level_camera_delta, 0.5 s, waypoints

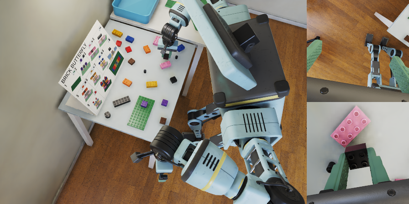R 141 1228 930, 1 100 0, -99 1 14, 30. L 69 847 199, 0 100 0, -3 0 100, 110. Base. Camera 2023, 5 89 45, 100 -5 0

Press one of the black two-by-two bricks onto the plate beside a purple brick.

R429482323501510500487 L499500500 B500500500
